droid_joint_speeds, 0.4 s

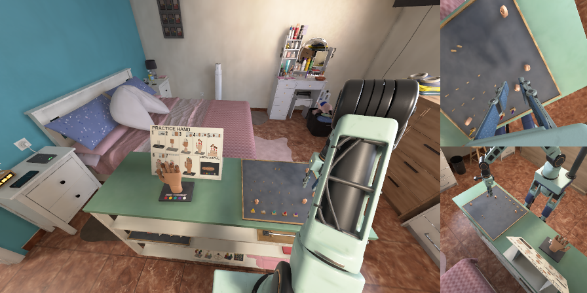R joints 20 40 -14 96 13 45 -23, 481 -264 921, 0 0 -100, -29 -96 0, 30. Torso joints 397. Base. Camera 5 141 1543, 76 6 -65, 8 -100 0

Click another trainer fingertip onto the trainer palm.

[0.18, 0.22, -0.04, -0.29, 0.08, 0.09, 0.07, 0.78, 0.000, 0.000, 0.000, 0.000]
